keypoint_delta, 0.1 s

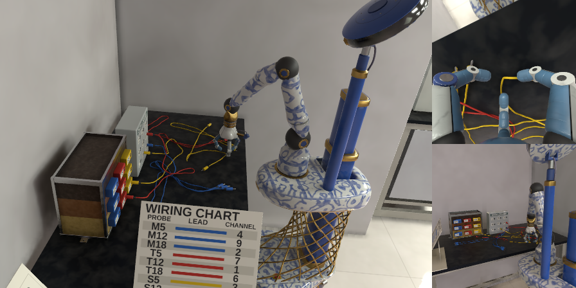R 125 974 1598, -1 100 0, -80 -1 -60, 50, tips 0 -33 134, 29 17 134, -29 17 134. Base. Camera 990, 4 50 86, 100 -7 0

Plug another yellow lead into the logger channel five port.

R500496500496499497504499503t500500500i500500500m500499500
